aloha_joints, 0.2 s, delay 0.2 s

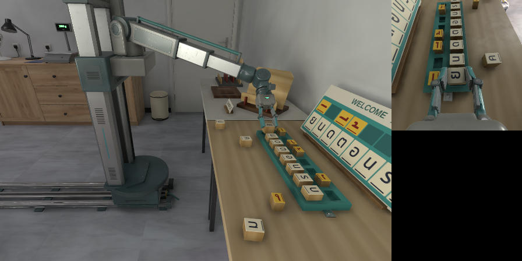R joints 23 75 137 139 127 63 88, 702 -457 68, 0 -77 -64, -100 0 0, 39. Torso joints 695. Base. Camera 372 -1203 421, 3 89 -46, 100 -3 1
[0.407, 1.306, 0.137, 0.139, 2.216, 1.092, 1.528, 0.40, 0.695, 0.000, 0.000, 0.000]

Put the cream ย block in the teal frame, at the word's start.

[0.409, 1.298, 0.138, 0.139, 2.214, 1.084, 1.534, 0.30, 0.695, 0.000, 0.000, 0.000]
